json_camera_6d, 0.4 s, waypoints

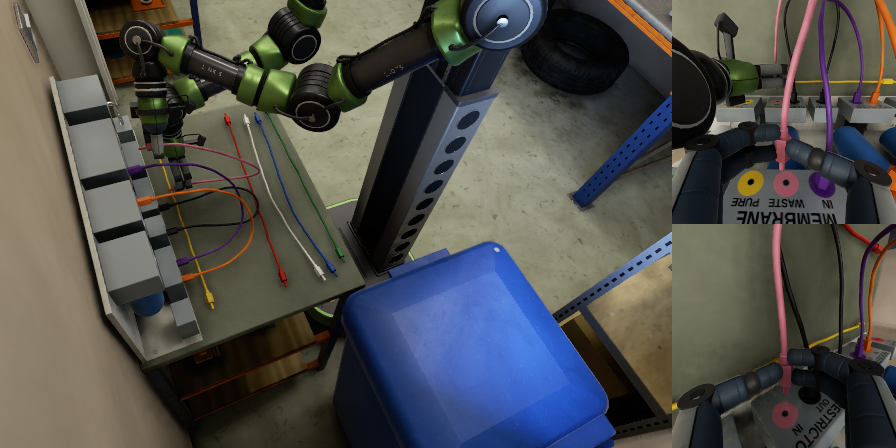R -399 -93 1226, 11 91 40, 47 31 -83, 4, tips 0 -9 126, 12 11 131, -12 13 131. L -399 -167 1040, -27 54 80, 33 83 -45, 4, tips 0 10 125, 12 -11 131, -12 -12 131. Base. Camera 1084, 14 -52 -84
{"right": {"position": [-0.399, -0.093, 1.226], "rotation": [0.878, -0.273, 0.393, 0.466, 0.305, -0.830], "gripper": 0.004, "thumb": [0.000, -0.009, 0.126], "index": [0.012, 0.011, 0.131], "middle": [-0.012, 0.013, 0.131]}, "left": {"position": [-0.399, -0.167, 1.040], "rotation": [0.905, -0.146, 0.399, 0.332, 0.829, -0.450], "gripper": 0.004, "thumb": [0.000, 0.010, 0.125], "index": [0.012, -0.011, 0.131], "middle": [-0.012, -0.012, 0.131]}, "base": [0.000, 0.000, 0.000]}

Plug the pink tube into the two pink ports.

{"right": {"position": [-0.399, -0.093, 1.226], "rotation": [0.878, -0.273, 0.392, 0.466, 0.306, -0.830], "gripper": 0.000, "thumb": [0.000, 0.010, 0.109], "index": [0.012, -0.008, 0.117], "middle": [-0.012, -0.009, 0.117]}, "left": {"position": [-0.398, -0.166, 1.039], "rotation": [0.905, -0.146, 0.400, 0.332, 0.829, -0.450], "gripper": 0.000, "thumb": [0.000, -0.009, 0.111], "index": [0.012, 0.009, 0.117], "middle": [-0.012, 0.009, 0.117]}, "base": [0.000, 0.000, 0.000]}
